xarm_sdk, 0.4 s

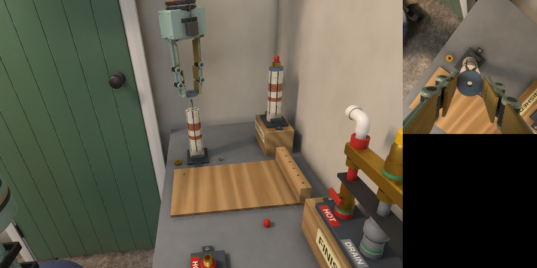R 715 255 276, 0 0 -100, 86 50 0, 46. Base. Camera 737 -580 534, 0 89 -46, 100 -5 -9
arm.set_servo_cartesian([715.2, 255.1, 275.6, 180.0, -0.2, 120.1])
arm.set_gripper_position(223)
base.move(0.0, 0.0, 0.0)

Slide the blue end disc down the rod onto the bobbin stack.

arm.set_servo_cartesian([715.6, 255.0, 272.5, 180.0, -0.3, 120.1])
arm.set_gripper_position(203)
base.move(0.0, 0.1, 0.0)
